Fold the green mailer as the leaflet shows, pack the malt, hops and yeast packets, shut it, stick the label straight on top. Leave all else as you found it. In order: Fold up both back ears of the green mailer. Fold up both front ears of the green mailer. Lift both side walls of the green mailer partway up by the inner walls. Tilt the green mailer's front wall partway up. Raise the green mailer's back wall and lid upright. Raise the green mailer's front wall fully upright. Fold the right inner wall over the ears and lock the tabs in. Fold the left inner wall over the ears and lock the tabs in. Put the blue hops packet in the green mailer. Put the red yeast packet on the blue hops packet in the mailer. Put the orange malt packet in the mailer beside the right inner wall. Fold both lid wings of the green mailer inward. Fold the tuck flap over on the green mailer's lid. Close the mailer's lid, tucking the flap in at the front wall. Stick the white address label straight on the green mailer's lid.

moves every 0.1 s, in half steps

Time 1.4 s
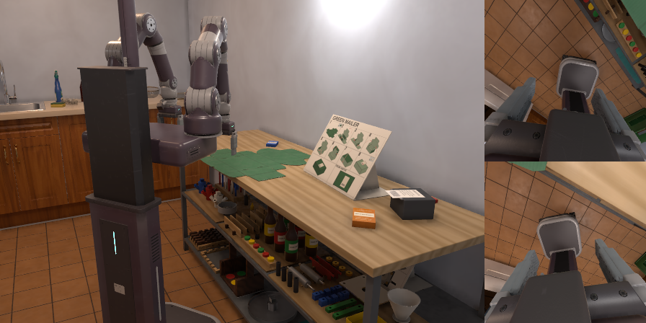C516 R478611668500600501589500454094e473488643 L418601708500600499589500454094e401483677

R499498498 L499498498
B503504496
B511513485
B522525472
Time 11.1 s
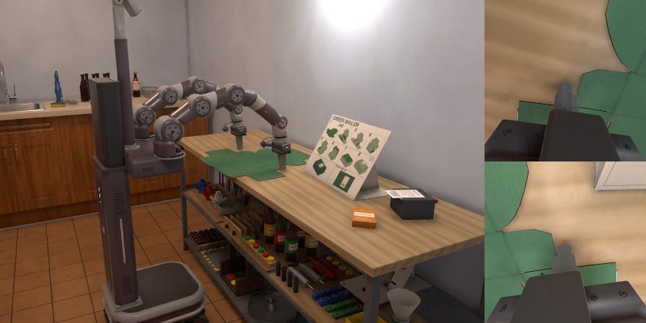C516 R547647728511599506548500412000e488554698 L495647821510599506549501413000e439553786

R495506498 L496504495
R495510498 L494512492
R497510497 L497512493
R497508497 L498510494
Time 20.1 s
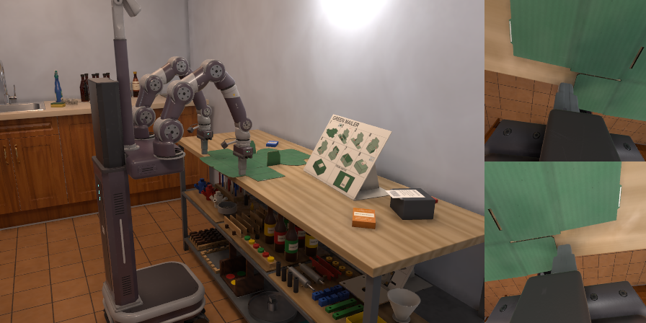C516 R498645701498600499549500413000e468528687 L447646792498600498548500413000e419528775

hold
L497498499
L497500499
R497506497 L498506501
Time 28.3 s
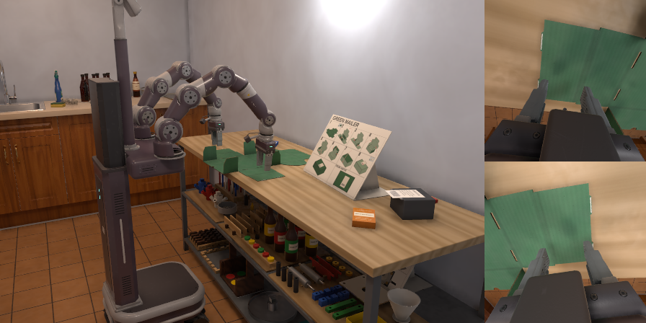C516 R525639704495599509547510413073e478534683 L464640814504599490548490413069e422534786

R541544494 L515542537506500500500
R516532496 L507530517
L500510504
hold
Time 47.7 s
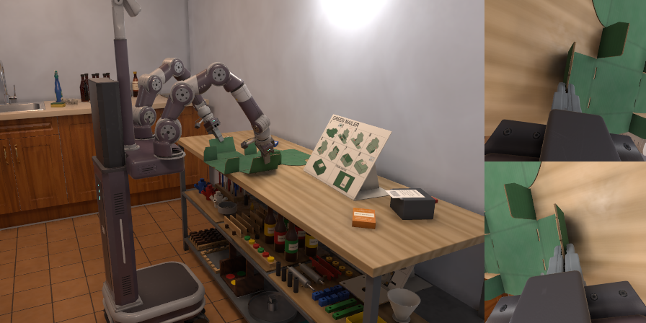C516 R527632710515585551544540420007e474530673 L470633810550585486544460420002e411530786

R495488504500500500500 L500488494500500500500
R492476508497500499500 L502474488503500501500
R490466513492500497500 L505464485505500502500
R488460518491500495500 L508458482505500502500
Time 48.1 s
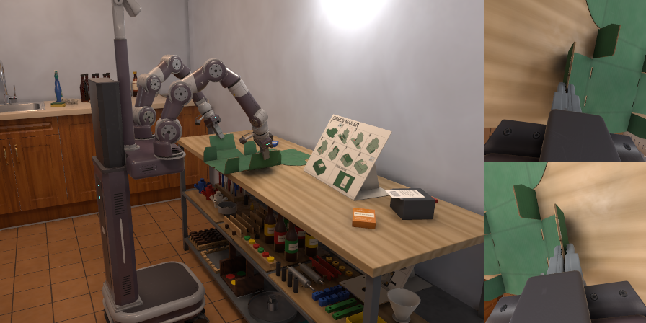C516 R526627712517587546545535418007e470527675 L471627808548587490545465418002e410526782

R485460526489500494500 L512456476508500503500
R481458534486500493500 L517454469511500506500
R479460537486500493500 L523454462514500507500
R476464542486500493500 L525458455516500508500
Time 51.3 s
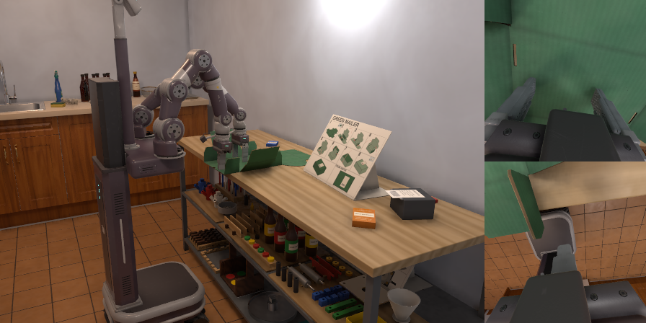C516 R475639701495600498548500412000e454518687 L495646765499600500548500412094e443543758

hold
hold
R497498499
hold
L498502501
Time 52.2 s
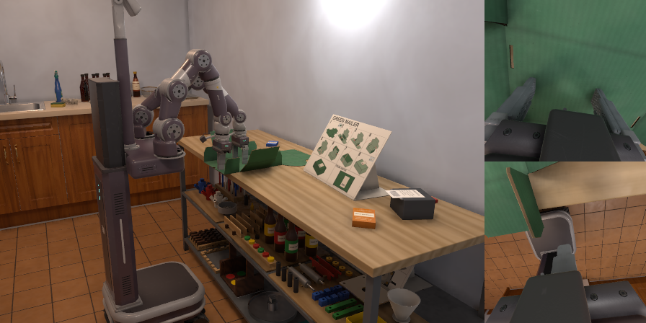C516 R474639701495600498548500412000e453518687 L495649765500600500548500412093e444544758

L497512499
L498516501
L498522501
L498524501
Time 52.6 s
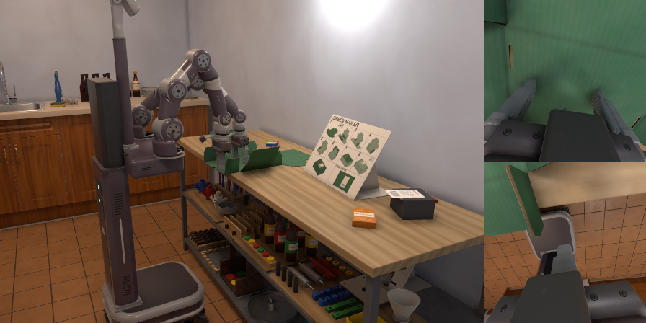C516 R474639701495600498548500412000e454518687 L495649765500600500548500412093e444545758

hold
hold
R500510522 L498526501
R497522540498502501500 L498528501
R496522543 L498530501
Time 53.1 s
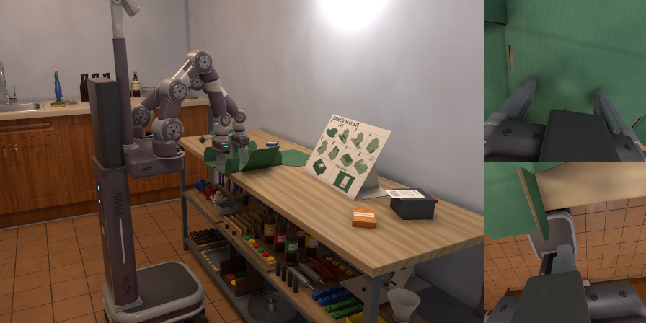C516 R474640704495600498548500412000e455520691 L495649765500600500548500412093e444545758

R497518536
R502508521
R506496508
R509486505
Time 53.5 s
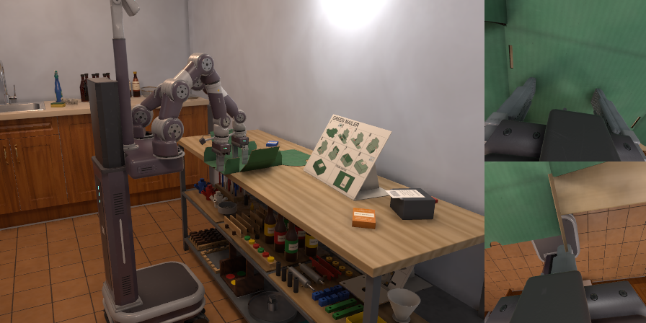C516 R473643710495600497547500412000e456522694 L495649765500600500548500412093e445545758

R511480506
R514478507
R516478508
R517476510
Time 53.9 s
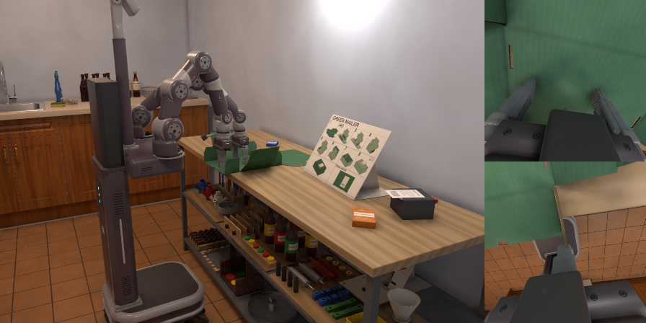C516 R475638711495600497547500412000e454519692 L495649765500600500548500412093e445545758

R516476508
R520474511
R526472515
R534470519
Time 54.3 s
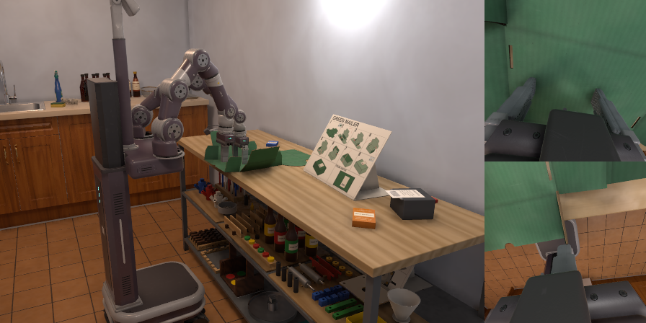C516 R479632713495600497547500412000e452517690 L495649765500600500548500412093e445545758

R539472521
R542476524
R547480526
R551486529
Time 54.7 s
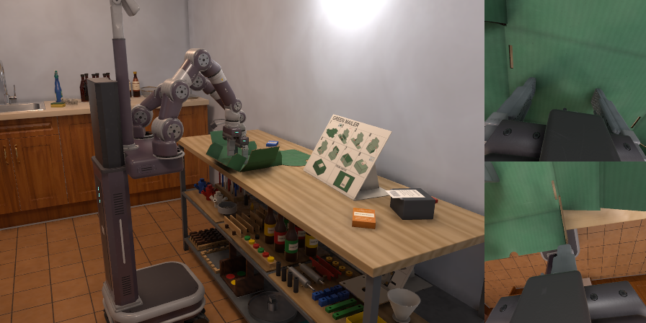C516 R486626717494600497547500412000e454517691 L495649765500600500548500412093e445545758

R553494528
R550502527
R545506525
R540510523
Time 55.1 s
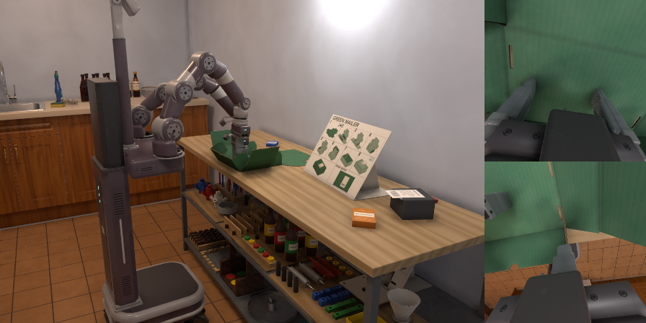C516 R496625722495600497547500412000e459521694 L495649765500600500548500412093e445545758

R536514520
R530516516
R524514512503500497500
R516504507506500489500
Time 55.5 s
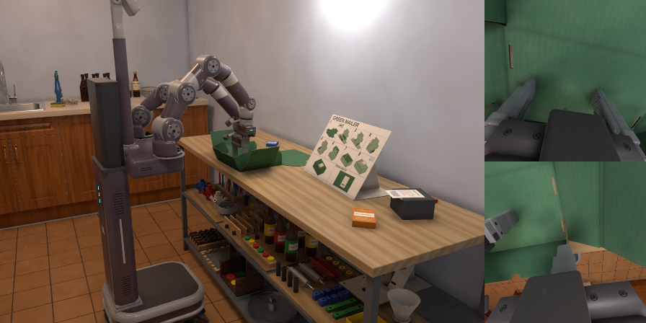C516 R502626726496600498547500412000e463524696 L495649765500600500548500412093e445545758

R512490504512500478500
R521482504516500472500
R537476506517500469500
R557480511516500470500
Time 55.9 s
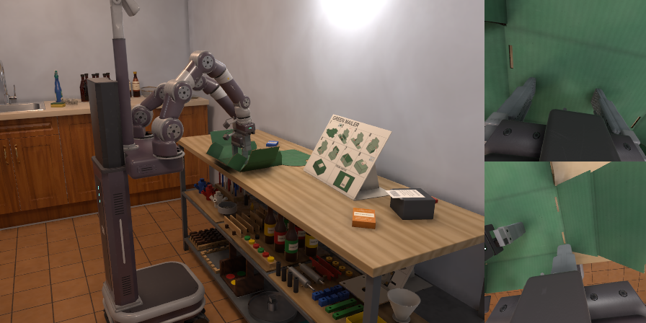C516 R507622726516598509547501412000e457519691 L495649765500600500548500412093e445545758

R576486516515500472500
R591496525509500481500
R600506532
R603512535501500497500
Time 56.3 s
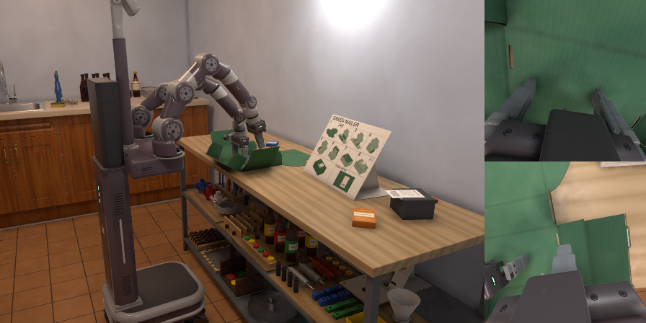C516 R525621731529594516547500412000e464523693 L495649765500600500548500412093e445545758

R604514537
R602516538
R595522541
R576536547
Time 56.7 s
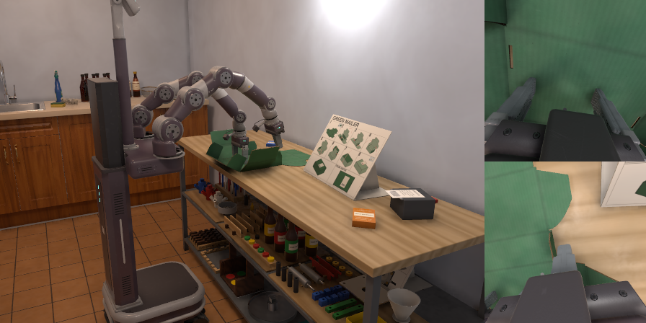C516 R547624739529594516547500412000e478538699 L495649765500600500548500412093e444545758

R556552552
R543560556
R533560553
R518540534
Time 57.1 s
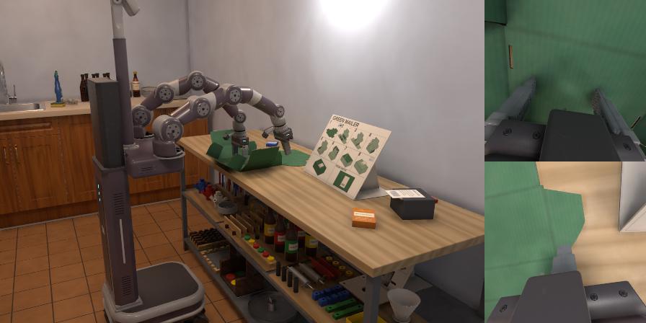C516 R557635751530594516547500412000e486558706 L495649765500600500548500412093e444545758

R505516513
hold
R501502502
hold
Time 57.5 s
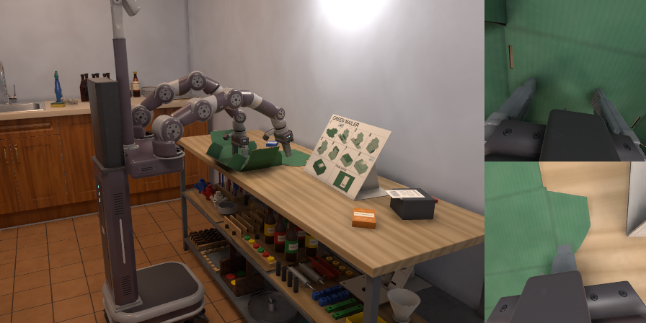C516 R557637752530594516547500412000e486560707 L495649765500600500548500412093e444545758

hold
R503504501
R505504502
hold
hold
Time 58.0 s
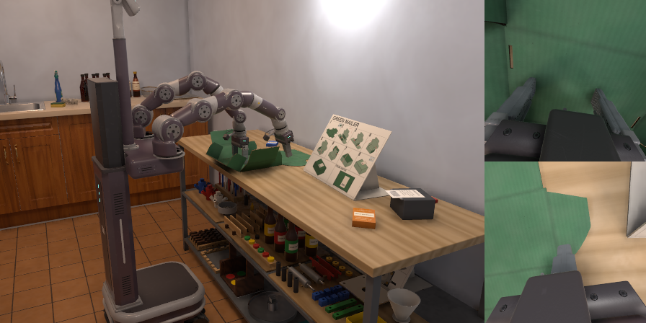C516 R558637752530594516547500412000e486561707 L495649765500600500548500412093e444545758

R494522507
R486540512
R488538512
R490526508
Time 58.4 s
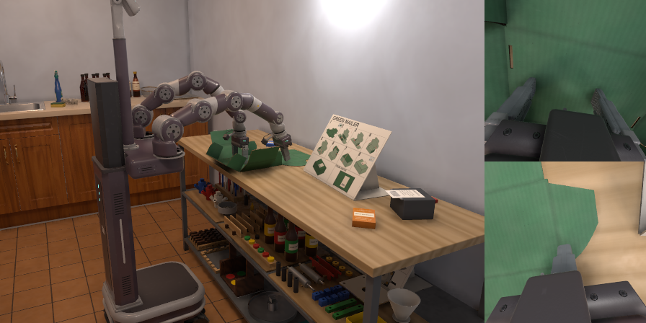C516 R555643754530594516547500412000e486563709 L495649765500600500548500412093e444545758

R493510503
R496494500
R494484496
R491480495
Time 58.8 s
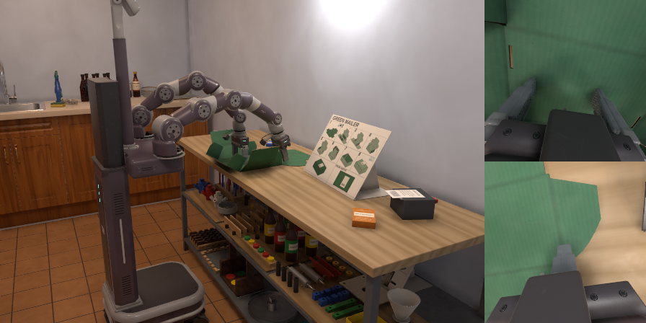C516 R554643754530594517547500412000e485560709 L495649765500600500548500412093e444545758

R489480494
R489480494
R491478495
R491478495
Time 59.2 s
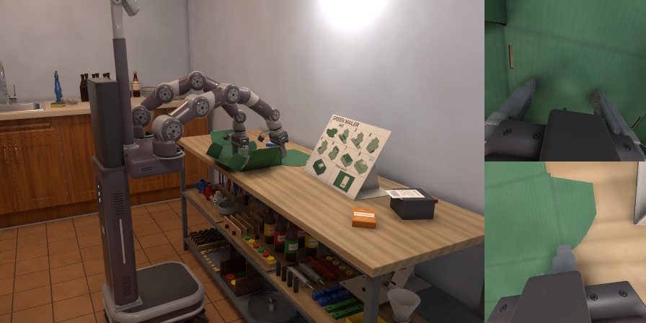C516 R551638752530594517547500412000e483554707 L495649765500600500548500412093e444545758

R489478494
R487478495
R484474492
R478470488
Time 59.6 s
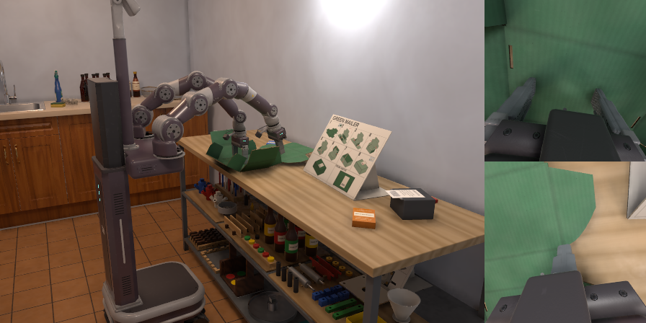C516 R548632751530594517547500412000e480547706 L495649765500600500548500412093e444545758

R472470484
R466474481
R461478479
R459482478
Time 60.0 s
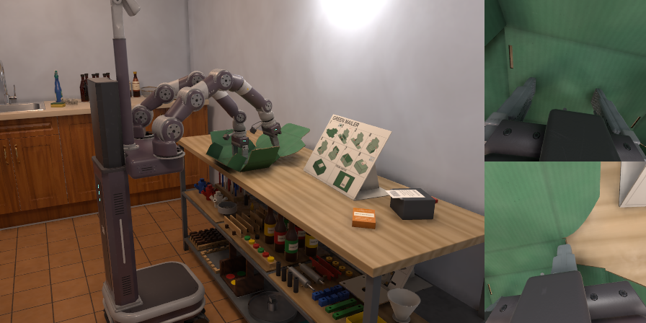C516 R541626747531594517547500412000e474538702 L495649765500600500548500412093e444545758

R456490477
R456496477
R459502478
R464506480
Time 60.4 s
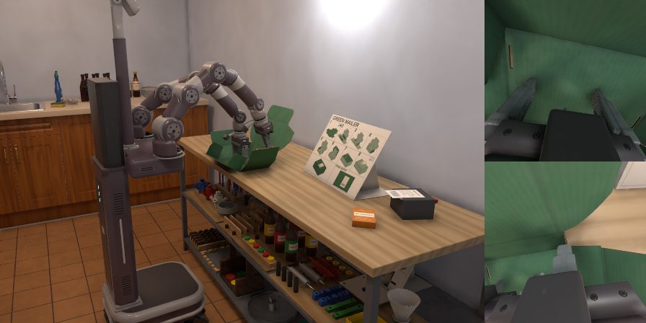C516 R531624742531594517547500412000e468530699 L495649765500600500548500412093e445545758

R467510483
R472514485
R478514488
R485512491
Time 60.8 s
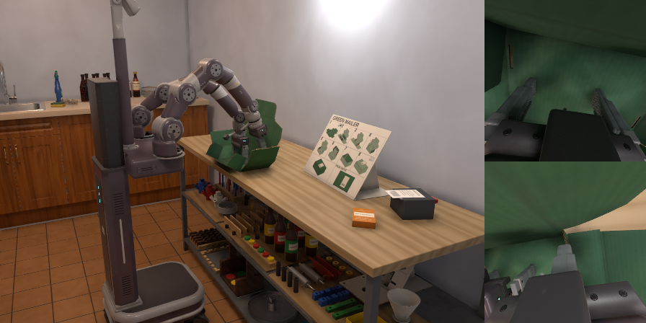C516 R525626738531594517547500412000e465527697 L495649765500600500548500412093e445545758

R491510495
hold
hold
hold
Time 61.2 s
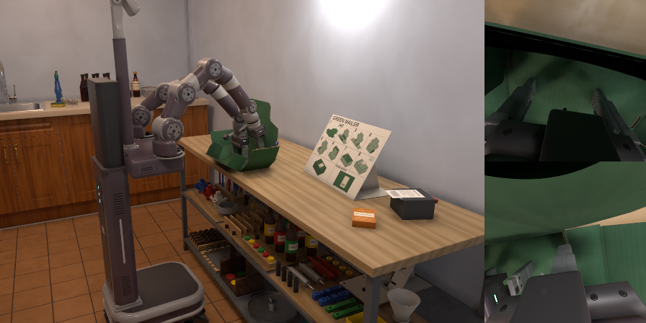C516 R523627737530594517547500412000e465527697 L495649765500600500548500412093e444545758

R502506504
R500510506
R499516507
R500518506
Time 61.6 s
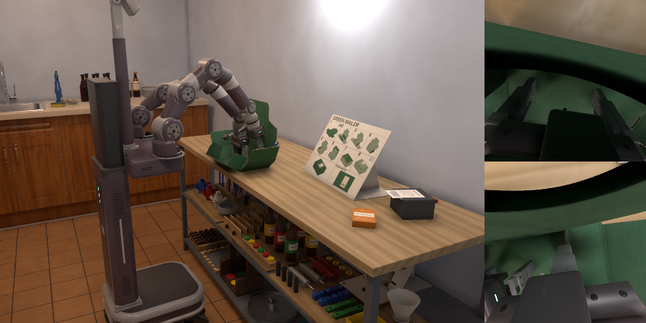C516 R522628738530594516547500412000e465527698 L495649765500600500548500412093e445545758

R500518504
R502520504
R504518505 L498532501
R504518505
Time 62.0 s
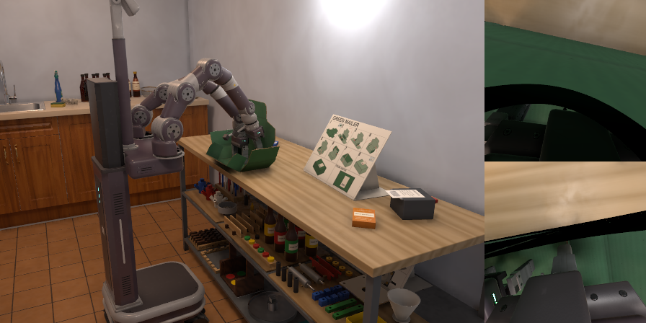C516 R521629737530594516547500412000e464528698 L495649765500600500548500412093e445545758

R504520505
hold
hold
L498480501
R504522505 L492454497
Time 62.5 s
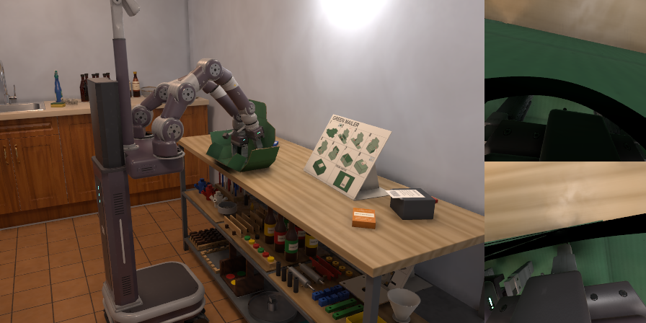C516 R521629738530594516547500412000e464527698 L494645765500600500548500412094e444544758

L492428497501506497500
L487420501503514497492
R504520505 L483420507508534492500
L477426512512552488500
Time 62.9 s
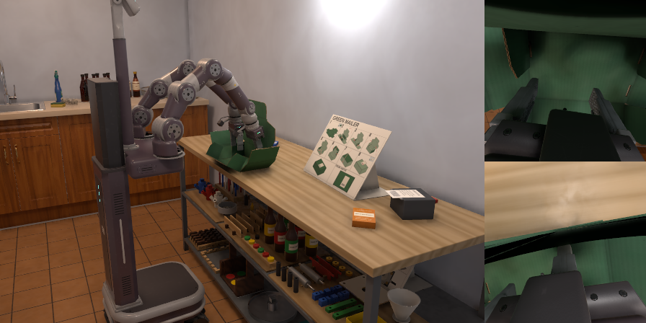C516 R521629738530594516547500412000e464527698 L490629765505600504531502405086e435531756

L471438514514558488500
L469450513516560491500
L464464513516560496500
L460476512516560498500
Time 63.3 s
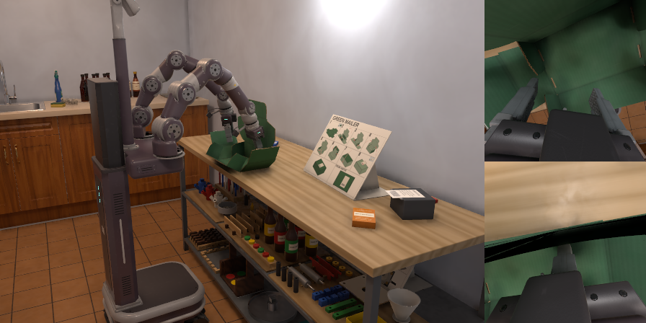C516 R521629738530594516547500412000e464527698 L482619768516598510486513402086e422520755

L453488511518560497500
L448496511519560499500
L448498511518560501500
L450500510519558503500
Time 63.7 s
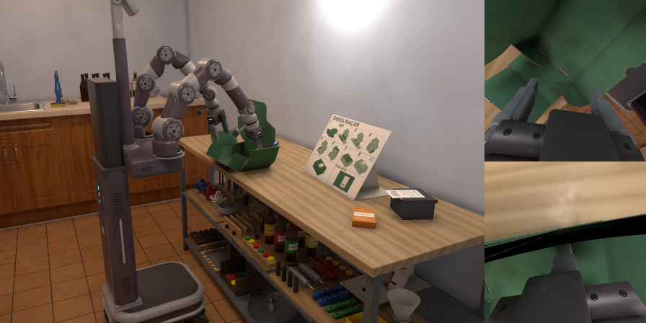C516 R521629738530594516547500412000e464527698 L471617770523596515444526421086e410514754

L450500510520558501500
L452504509518556501500
L464520508513542501500
L479536507509528501500
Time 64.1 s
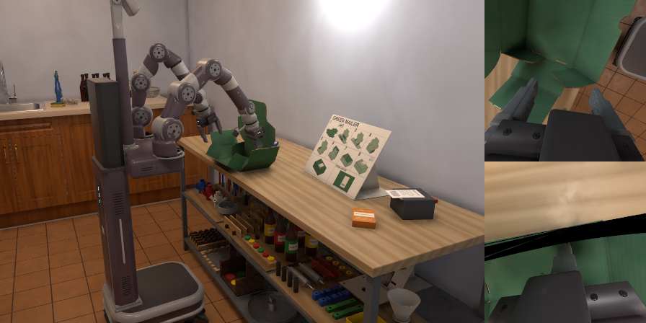C516 R521629738530594516547500412000e464528698 L461620771530594517420534451086e402511753

L493546505504514500500
L502548504501504502500
L508540503
L511526506499500503500
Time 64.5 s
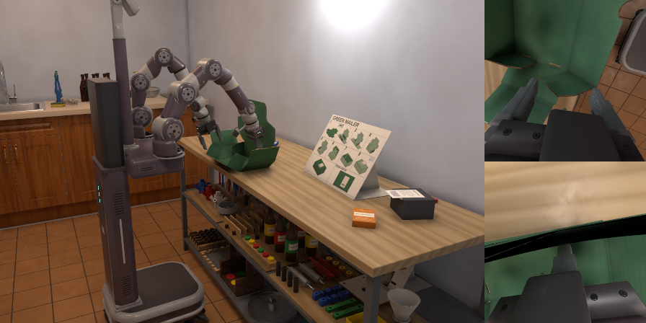C516 R521629738530594516547500412000e464527698 L461629772530594516417534455086e407516755

L517506510498500505500
L523492514497498508500
L527488517496498510500
L528486516494500511500
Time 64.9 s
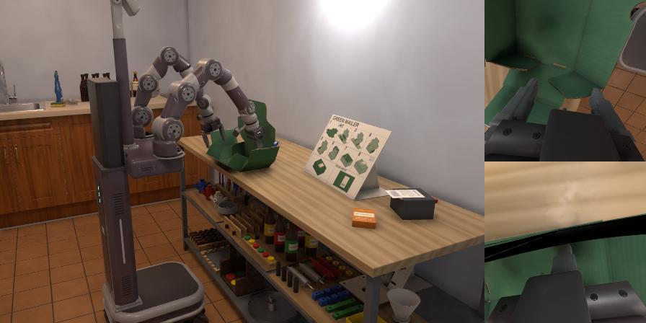C516 R521629738530594516547500412000e464527698 L465627775523596514415527454086e413515757

L533488517493500509500
R504520505 L535492518493500509500
L536496520495500509500
L537500521496500510500
